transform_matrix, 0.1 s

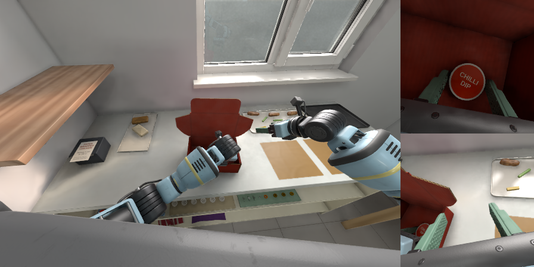R 578 -241 191, 65 36 -67, 48 -88 -1, 75. L 511 -58 24, 38 2 -93, 7 -100 1, 66. Base. Head 5 46. Camera 139 7 585, 69 6 -72, 9 -100 0
right matrix: 0.593 0.477 0.649 0.578 0.313 -0.879 0.360 -0.241 0.742 -0.010 -0.670 0.191; gripper: 0.075
left matrix: 0.924 0.067 0.377 0.511 0.066 -0.998 0.017 -0.058 0.377 0.009 -0.926 0.024; gripper: 0.066
base: 0.000 0.000 0.000
head: 0.086 0.803

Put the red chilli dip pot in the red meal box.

right matrix: 0.593 0.477 0.649 0.578 0.313 -0.879 0.360 -0.241 0.742 -0.011 -0.671 0.191
left matrix: 0.924 0.066 0.377 0.511 0.065 -0.998 0.014 -0.058 0.377 0.012 -0.926 0.024; gripper: 0.072
head: 0.085 0.800
